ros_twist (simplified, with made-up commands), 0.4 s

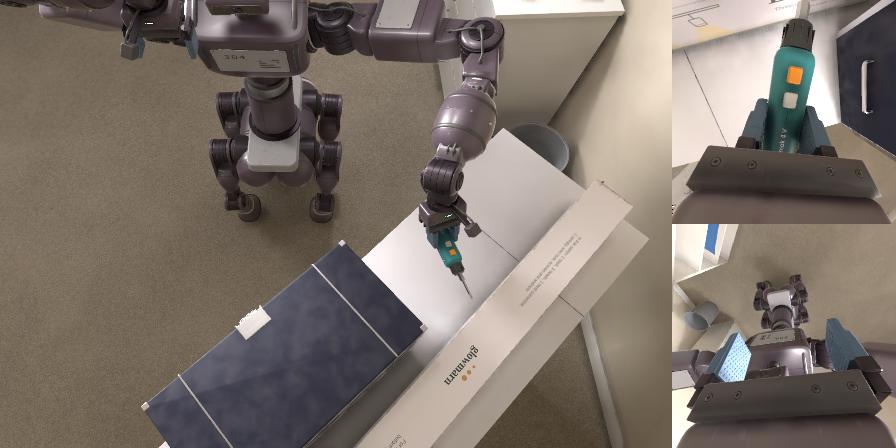R 451 -97 554, 0 0 -100, 0 -100 0, 94. L 699 489 218, 40 15 -90, 37 -93 1, 40. Camera 1157 242 1306, -41 0 -91, -2 100 0

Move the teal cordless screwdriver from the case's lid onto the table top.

right_twist: {linear: {x: 0.000, y: 0.000, z: 0.000}, angular: {x: 0.00, y: 0.00, z: 0.00}}
right_gripper: {position: 0.094}
left_twist: {linear: {x: -0.039, y: 0.050, z: -0.232}, angular: {x: 0.00, y: 0.01, z: -0.25}}
left_gripper: {position: 0.001}
